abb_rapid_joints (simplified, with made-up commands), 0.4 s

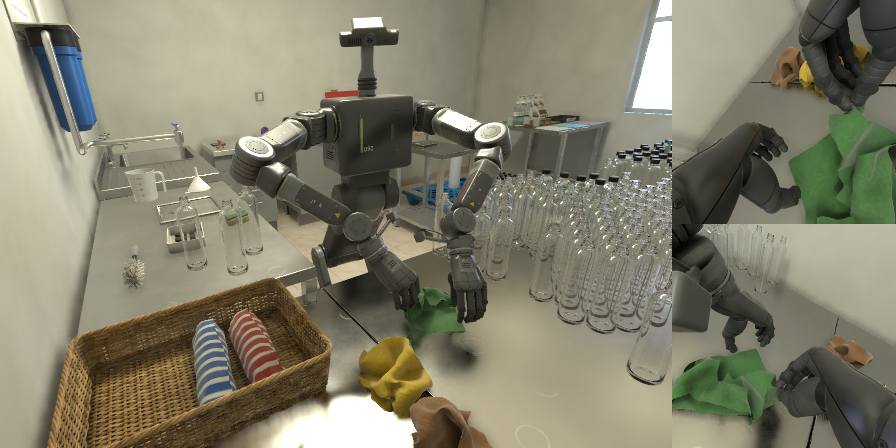R joints 83 50 -115 98 51 -24 66, 494 -174 87, -7 27 -96, 97 25 0, 0, tips 14 46 122, 20 56 125, 4 54 125, -12 50 122, -27 52 110. L joints 82 4 -122 69 49 -35 74, 549 -56 47, 2 -1 -100, -90 43 -2, 52, tips 15 -14 124, 21 -80 125, 4 -81 125, -13 -81 122, -27 -83 110. Torso joints 361. Base. Camera 1114 -633 604, -85 37 -38, 42 91 -4
T_ROB_R: MoveAbsJ [82.8,49.7,-115.3,98.4,50.6,-24.2,66.1], v10, fine, tool0;
T_ROB_R: g_MoveTo 0.0;
T_ROB_R: Set_thumb [14.0,46.4,121.8];
T_ROB_R: Set_index [20.2,55.8,125.4];
T_ROB_R: Set_middle [3.6,54.4,124.6];
T_ROB_R: Set_ring [-12.5,50.0,121.7];
T_ROB_R: Set_little [-27.0,51.6,109.5];
T_ROB_L: MoveAbsJ [82.1,4.0,-121.8,69.1,48.6,-35.0,73.9], v10, fine, tool0;
T_ROB_L: g_MoveTo 51.9;
T_ROB_L: Set_thumb [14.5,-13.5,124.0];
T_ROB_L: Set_index [20.9,-80.1,124.8];
T_ROB_L: Set_middle [3.9,-80.6,125.0];
T_ROB_L: Set_ring [-12.9,-81.0,121.9];
T_ROB_L: Set_little [-27.1,-83.0,109.7];
Set_torso [361.0];
Set_base [0.0,0.0,0.0];

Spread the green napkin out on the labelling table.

T_ROB_R: Set_thumb [18.4,67.8,110.3];
T_ROB_R: Set_index [19.7,39.7,118.4];
T_ROB_R: Set_middle [4.4,47.4,121.3];
T_ROB_R: Set_ring [-12.5,50.7,121.6];
T_ROB_R: Set_little [-27.0,51.5,109.5];
T_ROB_L: MoveAbsJ [78.2,4.2,-118.7,67.1,45.8,-35.9,72.1], v50, fine, tool0;
T_ROB_L: g_MoveTo 58.9;
T_ROB_L: Set_thumb [15.5,-9.9,124.0];
T_ROB_L: Set_index [20.9,-84.5,124.8];
T_ROB_L: Set_middle [3.8,-84.0,125.0];
T_ROB_L: Set_ring [-12.9,-84.4,121.9];
T_ROB_L: Set_little [-27.2,-86.8,109.6];
Set_base [0.3,0.0,0.0];
